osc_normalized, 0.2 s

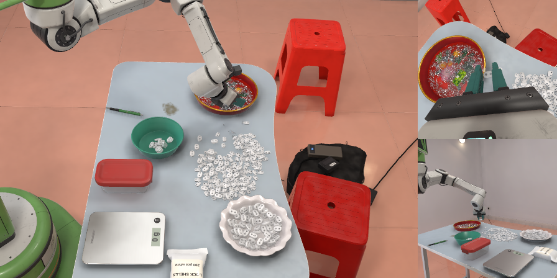R 753 -349 97, 70 -10 -71, -14 -99 0, 23. Camera -226 -1106 1182, 51 46 -72, 70 -72 4

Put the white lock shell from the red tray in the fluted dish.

[-0.145, -0.186, 0.057, -0.009, -0.009, -0.141, 0.71]
